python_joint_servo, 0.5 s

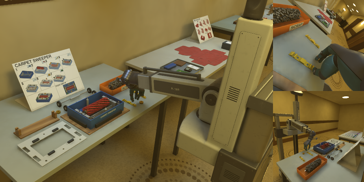R joints -1 79 64 -38 -81 98, 600 -101 46, 1 0 -100, 0 -100 0, 25, tips 15 28 122, 24 67 123, 6 68 123, -9 31 78, -18 32 70. Torso joints 710. Base. Camera -285 1101 912, 52 -71 -48, -78 -62 8
arm.servo_j([-0.018, 1.371, 0.064, -0.657, -1.414, 1.709])
arm.gripper.move(0.025)
arm.move_thumb(0.015, 0.028, 0.122)
arm.move_index(0.024, 0.067, 0.123)
arm.move_middle(0.006, 0.068, 0.123)
arm.move_ring(-0.009, 0.031, 0.078)
arm.move_little(-0.018, 0.032, 0.070)
torso.move(0.710)
base.move(0.000, 0.000, 0.000)

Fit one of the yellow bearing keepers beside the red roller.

arm.servo_j([-0.021, 1.363, 0.066, -0.657, -1.409, 1.716])
arm.move_index(0.024, 0.067, 0.124)
arm.move_ring(-0.009, 0.032, 0.078)
arm.move_little(-0.018, 0.032, 0.071)
